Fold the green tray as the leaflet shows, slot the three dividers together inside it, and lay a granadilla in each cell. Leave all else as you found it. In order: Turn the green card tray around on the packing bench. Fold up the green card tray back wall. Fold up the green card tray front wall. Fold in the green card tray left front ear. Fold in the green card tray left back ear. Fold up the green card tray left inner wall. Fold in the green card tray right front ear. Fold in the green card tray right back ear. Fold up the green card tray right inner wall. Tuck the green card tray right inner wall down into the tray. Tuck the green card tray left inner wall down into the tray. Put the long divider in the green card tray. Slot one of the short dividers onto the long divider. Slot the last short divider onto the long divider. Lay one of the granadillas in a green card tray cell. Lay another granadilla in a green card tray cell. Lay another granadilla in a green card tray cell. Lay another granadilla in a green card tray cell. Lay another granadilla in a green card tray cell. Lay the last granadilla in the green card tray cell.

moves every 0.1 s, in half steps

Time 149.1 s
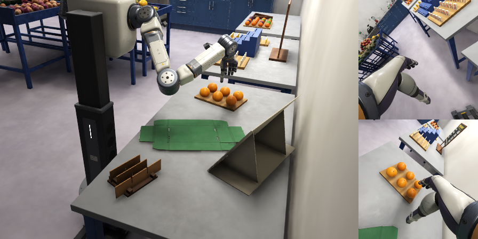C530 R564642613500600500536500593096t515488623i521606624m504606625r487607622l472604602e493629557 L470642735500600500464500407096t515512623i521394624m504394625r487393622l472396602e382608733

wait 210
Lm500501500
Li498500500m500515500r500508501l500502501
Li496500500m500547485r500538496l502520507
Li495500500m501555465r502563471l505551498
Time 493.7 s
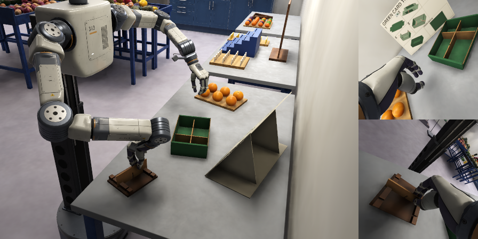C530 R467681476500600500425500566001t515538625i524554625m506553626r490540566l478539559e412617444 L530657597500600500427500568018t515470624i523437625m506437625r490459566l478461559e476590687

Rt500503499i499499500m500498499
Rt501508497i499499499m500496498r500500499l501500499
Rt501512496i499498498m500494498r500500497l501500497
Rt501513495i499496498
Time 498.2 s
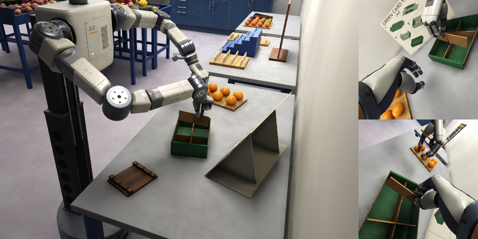C530 R529665547504600503534495594000t515540625i524554625m506553626r490543556l478542551e452618480 L530657597500600500427500568018t515470624i523437625m506437625r490459566l478461559e476590687

R500512498504496498500
R500514500
R498514502
R500512502500498500500
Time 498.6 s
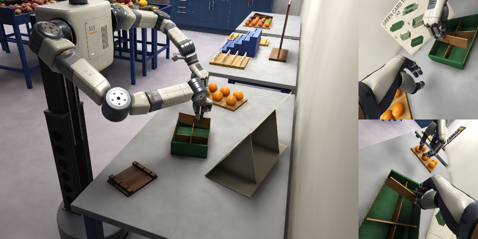C530 R529667547505600505533494594000t515540625i524554625m506553626r490543556l478542551e451619481 L530657597500600500427500568018t515470624i523437625m506437625r490459566l478461559e476590687

R500512502500490500500
R502510504500482500500
R502510504500476500500
R503510506500476500500
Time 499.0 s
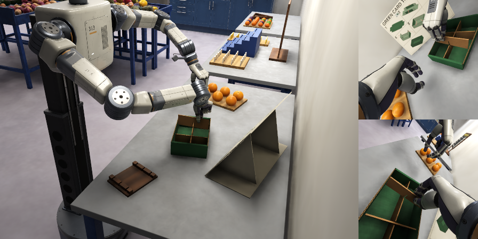C530 R529669547504600505521494598000t515540625i524554625m506553626r490543556l478542551e453619484 L530657597500600500427500568018t515470624i523437625m506437625r490459566l478461559e476590686

R501512506500476500500
R500512504500478500500
R500512502500482500500
R500512502
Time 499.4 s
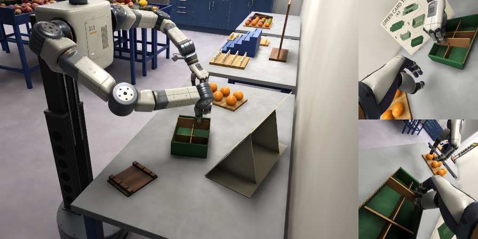C530 R529672548503600506507494600000t515540625i524554625m506553626r490543556l478542551e455618489 L530657597500600500427500568018t515470624i523437625m506437625r490459566l478461559e476590686

R500512502
R500512500
R500514500
R500514500e500498500
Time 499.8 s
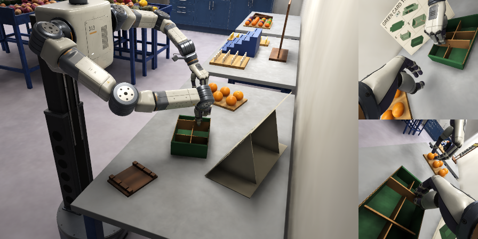C530 R529674548503600506507494600000t515540625i524554625m506553626r490543556l478542551e455619490 L530657597500600500427500568018t515470624i523437625m506437625r490459566l478461559e476590686

R500514500
R500512500
R500512500
R500512500
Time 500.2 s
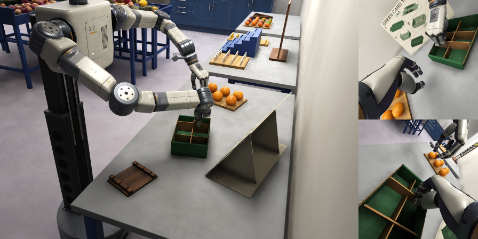C530 R529677548503600506507494600000t515540625i524554625m506553626r490543556l478542551e456619491 L530657597500600500427500568018t515470624i523437625m506437625r490459566l478461559e476590686

R500512500
R500514500
R500512500
R500512500
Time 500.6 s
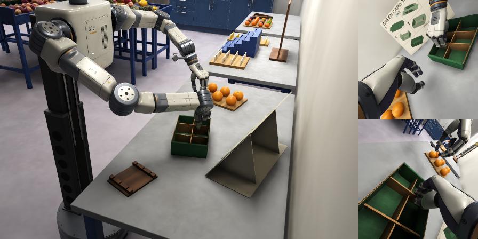C530 R529679548503600506507494600000t515540625i524554625m506553626r490543556l478542551e455620492 L530657597500600500427500568018t515470624i523437625m506437625r490459566l478461559e476590686

R500512500
R500514500
R500514500t499511496i500497499m499493496
R500512500
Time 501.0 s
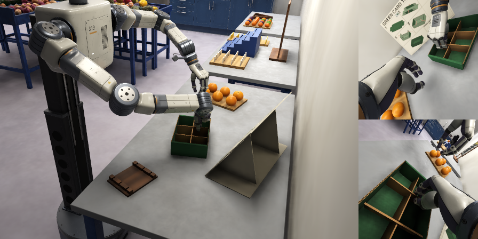C530 R529682548503600506507494600000t514540625i524554625m506553625r490543556l478542551e455620493 L530657597500600500427500568018t515470624i523437625m506437625r490459566l478461559e476590686

R500512500
R500510500
hold
R500500500
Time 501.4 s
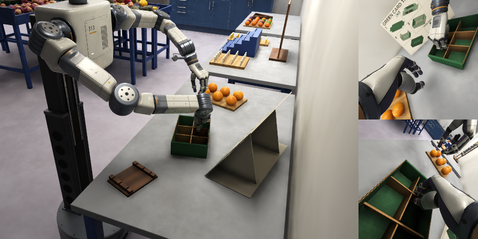C530 R529683548504600506507494600000t514540624i524554625m505553625r490543556l478542551e455621494 L530656597500600500427500568018t515470624i523437625m506437625r490459566l478461559e476590686

hold
hold
hold
hold
hold
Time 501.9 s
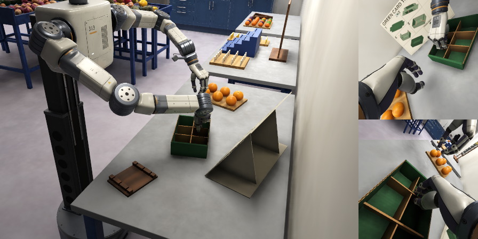C530 R529682548503600506507494600000t514540624i524554625m505553625r490543556l478542551e455621493 L530656597500600500427500568018t515470624i523437625m506437625r490459566l478461559e476590686

Lt500501500i500498501
Lt500510502i500487503m500506496
Lt500525502i498473502m499518477
Lt500535500i496466499m500517462
Lt500532497i493472496m500509461
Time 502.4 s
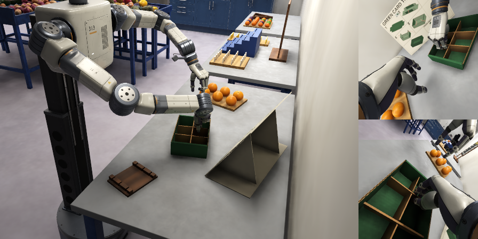C530 R529682548503600506507494600000t514540624i524554625m505553625r490543556l478542551e455621493 L530657597500600500427500568046t515493627i522410628m505455601r490459566l478461559e476590686

Li494485496m501503477
hold
Li498498499m501500494
hold
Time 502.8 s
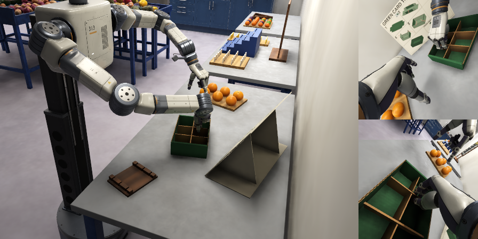C530 R529682548503600506507494600000t514540624i524554625m505553625r490543556l478542551e455621493 L530657597500600500427500568071t515512623i516395624m506457577r490459566l478461559e476590686

hold
hold
Rt500506498i499498499m500497498 L519504512500498500500t500490502i500510502
R500500500t499500500i500499500m500499500 L539508526500496500500
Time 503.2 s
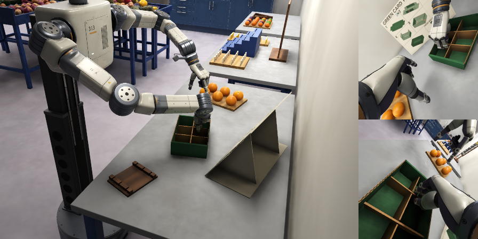C530 R529682548503600506507494600000t514539625i524554625m505553625r490543556l478542551e455621493 L532657598500600500426500567064t515507624i515400625m507456574r490459566l478461559e476590686

R500496500t500498500i500502500m500502500 L568512545500494500500t500492501i500509501
R500490500t500496500i500504500m500504500 L585516557500492500500t500496500i500504500
R500472500t500490499i500511500m500511499r500499502l500499501 L596518564500492500500t500497500
R500448498t501479500i500518500m500520500r500496504l501497503 L598520563500490500500t500496501i500504501r500500499
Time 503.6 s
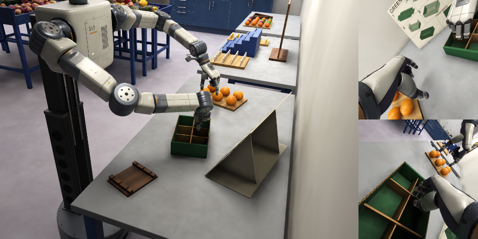C530 R529679549503600506507494600015t514532624i524562625m505561625r490543557l478541551e455620492 L548660610500600500423500564054t515500625i515407625m507456574r490459566l478461559e477591686

R499420492500502500500t501474500i500524500m500525500r500499505l500499504 L598522563500490500500t500501500i500501500r500501500
R494404481500508500500t501481500i500519500m501519500r500499503l500499503 L596522562500490498500t500497500i500504500r500500499
R480416452500520502500r500501504l501499505 L596524562500492498500t500492500i500508500m500500497r500500497l501500498
R469444421498532502500i499503500e452492399 L593526560502492498500t500489501i500510501
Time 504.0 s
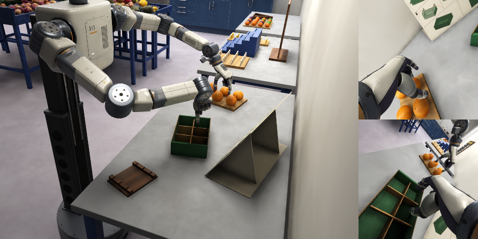C530 R527663542504600505516494599059t515510624i524584625m506584625r490541562l478539557e453617482 L567665622500600499419500559045t515495625i515414626m507456572r490460564l479461558e481594681

R458472398498540504500m500501500r500501503l501500504e433500393 L587526554502492500500t500503500i500495500m500500501r500500501l500500501
R455486390498544504500r500500502l500500502e424500398 L574524546502492500500t500507499i500491499
R455492388500546504500 L552526534
R455494390498544504500r500499501 L529528521500496498500
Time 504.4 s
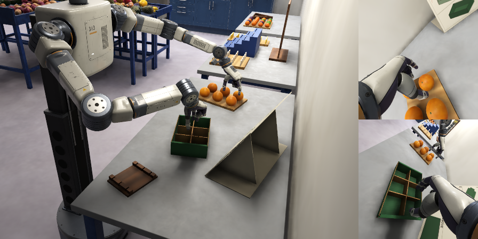C530 R519660521503600503544496590060t515509624i523584625m506584625r490541565l478539559e439617462 L580670630499600500417500555053t515499624i515407625m507456574r490460566l478461560e487599673

R455492392498544504500r500499501 L511520509
R455492390498546504500
R455492390498546502500 L500500500
R457492392498544502500
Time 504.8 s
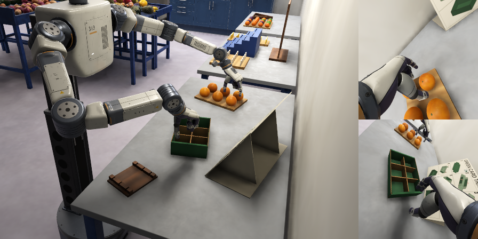C530 R510658500502600501569498572060t515509624i523584625m506584625r490541566l478539560e422615448 L581672631500600499416500554053t515500624i515407625m507456574r490460566l478461560e488600672

R461494402498540502500
R466494413498534504500e435476463
R474496433498526502500e453478473
R482496452498520502500
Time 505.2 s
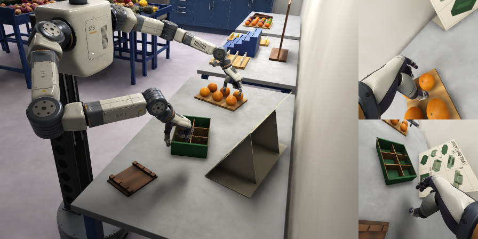C530 R504657484501600500583499555060t515509624i523584625m506584625r490541566l478539560e409611440 L581672631500600499416501554053t515500624i515407625m507456574r490460566l478461560e488600672

R489500475
hold
hold
hold
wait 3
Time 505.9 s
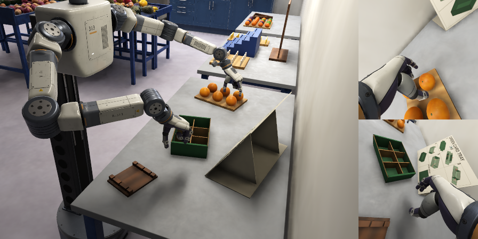C530 R503657482500600500585500553060t515509624i523584625m506584625r490541566l478539560e407610439 L581672631500600500416500554053t515500624i515407625m507456574r490460566l478461560e488600672

L502524502t500495500i500506500
L502546502
L502554502t500495500i500506500
L502540502t500495500i500506500
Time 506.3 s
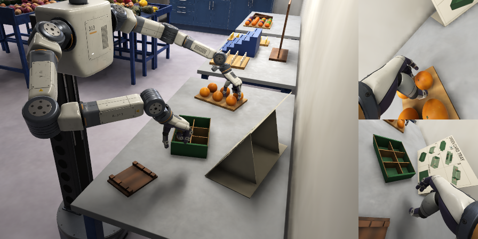C530 R503657482500600500585500553060t515509624i523584625m506584625r490541566l478539560e407610439 L582679631500600499416500554045t515494624i515413625m507456574r490460566l478461560e489604669

L500522500t500495500i500506500
L498510500t500495500i500506500
Lt500496500i500505500
Lt500496500i500501500
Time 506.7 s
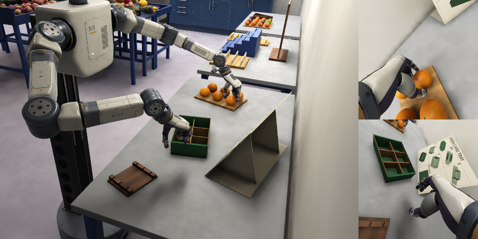C530 R503657482500600500585500553060t515509624i523584625m506584625r490541566l478539560e407610439 L581681631500600500416501554038t515490624i515419625m507456574r490460566l478461560e489605668

L500502500i500504500
Lt501492500i501509500m500500497r500500498l501500498e504494500
Lt501488499i501514499r500500497
L500500500m500500497l501500497
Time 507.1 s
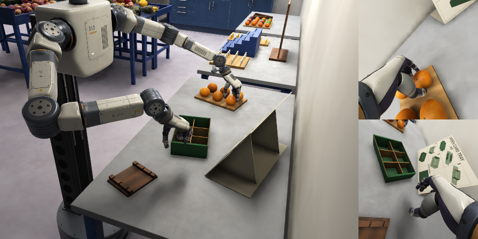C530 R503657482500600500585500553060t515509624i523584625m506584625r490541566l478539560e407610439 L581681631500600500416500554035t515489624i515421626m507456571r490460564l479461558e489604668

Lt501485499i501514498m500500497r500500497
Lm500500497r500500497l500500498
Lm500500497l500500498
Lm500500497r500500497l500500498
hold
L500496500m500500497r499499497l500499498
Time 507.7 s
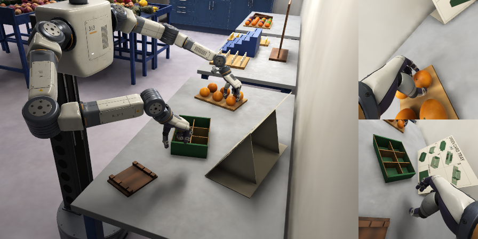C530 R503657482500600500585500553060t515509624i523584625m506584625r490541566l478539560e407610439 L581682631500600500416500554034t515488625i515422625m507456566r491460559l479461554e489604668

L500488500
L500472500m500500497l500499498
L500456500
L495436491500502500500t500487498m500499499r500499499l500499499
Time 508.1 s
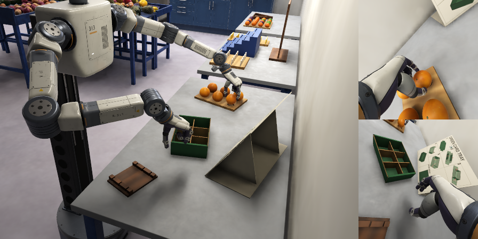C530 R503657482500600500585500553060t515509624i523584625m506584625r490541566l478539560e407610439 L581677631500600500416500554034t515488625i515422625m507456563r490459557l478459552e489602670

L487416473
L474420445498506502500
L458450412496508504500r500499499l500499499
L447482387496510504500e507492495
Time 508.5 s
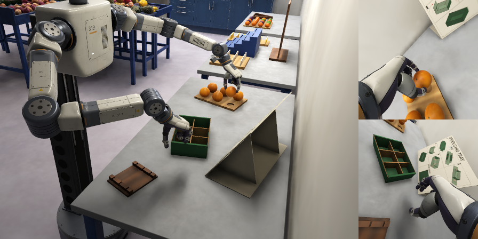C530 R503657482500600500585500553060t515509624i523584625m506584625r490541566l478539560e407610439 L577663622499600499418500557034t515488624i515422625m507455563r490458556l478458551e488597674

L444496382496510504500e513498486
L446494379496512504500
L444496382494512505500
L444496382494510505500
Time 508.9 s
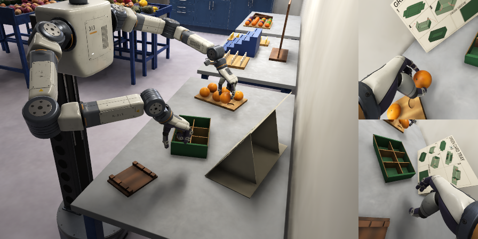C530 R503657482500600500585500553060t515509624i523584625m506584625r490541566l478539560e407610439 L566662598496600496422499563034t515488624i515422625m507455563r490458556l478458551e490597670

L444498382494510505500
L444498382496512504500e527512455
L444498382496512502500
L444500382496512502500
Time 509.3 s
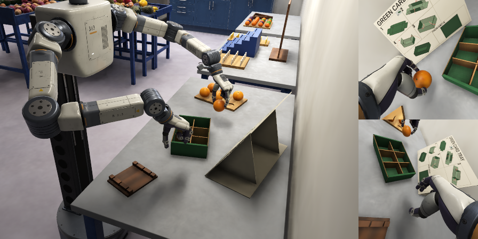C530 R503657482500600500585500553060t515509624i523584625m506584625r490541566l478539560e407610439 L555662575494600494427499569034t515488624i515422625m507455563r490458556l478458551e495600662

L444504384494510505500
L444504384494510505500
L444504384496510504500
L444504382496512502500e521520421
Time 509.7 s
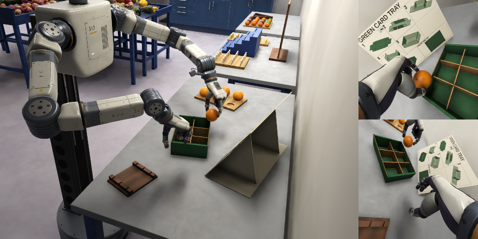C530 R503657482500600500585500553060t515509624i523584625m506584625r490541566l478539560e407610439 L544663551490599492432500574034t515488624i515422625m507455563r490458556l478458551e500606649

L446504383496510502500e519516419
L447504389496510502500
R500500500 L452504399496510504500
L463502420496508502500
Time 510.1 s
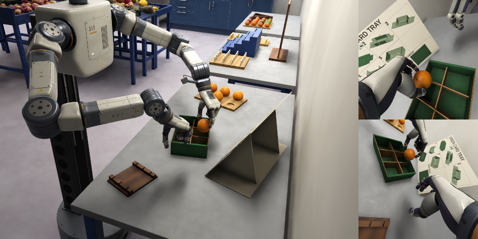C530 R503657482500600500585500553060t515509624i523584625m506584625r490541566l478539560e407610439 L534664530487599490438500578034t515488624i515422625m507455563r490458556l478458551e503609633

L471500439
L482500464498502500500
L492500483
hold
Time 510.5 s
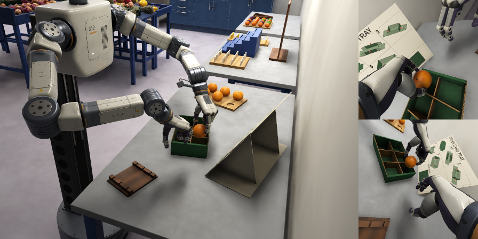C530 R503657481500600500585500553060t515509624i523584625m506584625r490541566l478539560e407610439 L530664521486599489440500580034t515488624i515422625m507455563r490458556l478458551e503611626

hold
hold
hold
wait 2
L500510500
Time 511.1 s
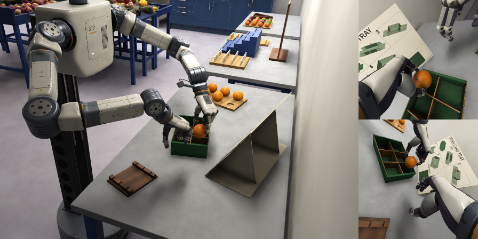C530 R503657482500600500585500553060t515509624i523584625m506584625r490541566l478539560e407610439 L530664521487598489440501580034t515488624i515422625m507455563r490458556l478458551e503611626

L502524500t502487499r500499500
L502542498
L500552498
L500556500e491518491
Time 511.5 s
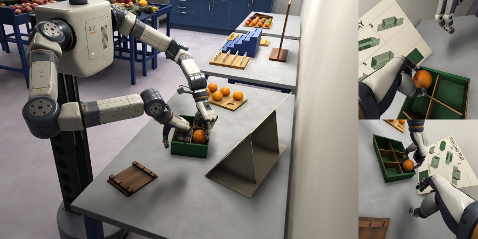C530 R503657482500600500585500553060t515509624i523584625m506584625r490541566l478539560e407610439 L530673520486598489440500580034t516488624i515422625m507455563r490457556l478458551e501614625

L498554500
L500544500
L500532500
L500518500
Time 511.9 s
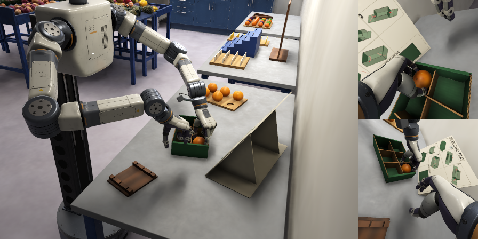C530 R503657482500600500585500553060t515509624i523584625m506584625r490541566l478539560e407610439 L530681520486598489440501580034t516488624i515422625m507455563r490457556l478458551e500617623

L500512500
hold
hold
hold
L500496500t500493499i501507499
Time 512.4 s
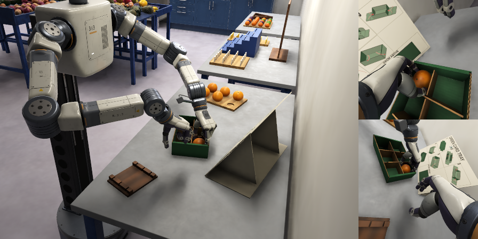C530 R503657482500600500585500553060t515509624i523584625m506584625r490541566l478539560e407610439 L530682520486598489440501580034t516488624i515422625m507455563r490457556l478458551e499618623

L500490500t500501500i500501500
L500474500t500502500i500498500
L500454502t500504500i500496500
L503424512t500509500i500489500m500501503r500501502l500501501
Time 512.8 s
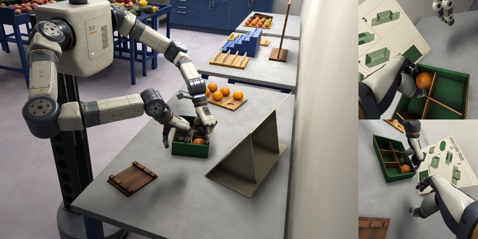C530 R503657482500600500585500553060t515509624i523584625m506584625r490541566l478539560e407610439 L530675520487598489440501580039t515491624i515418625m507455563r490457556l478458551e500616624

L507406529502500500500t500510500i500487500m500501507r500503504l501503503
L517424564502500498500m500502507r500501505l501503504e515454565
L525462598504500498500m500500506r500501503l501501505
L532490619504500498500m500500504r500500502l500500503
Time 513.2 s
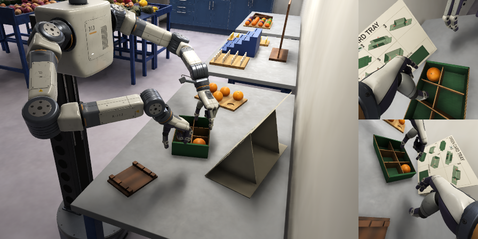C530 R503657481500600500585500553060t515509624i523584625m506584625r490541566l478539560e407610439 L534663534488599491440500580053t515500624i515407625m507456571r490459561l478461556e503609636

L536498623504502498500m500500503r500500502l500500502
L534502623502502498500r500500502l500500502
L534504623504500496500r500500502
L532504621r500500502l501500502e470470586
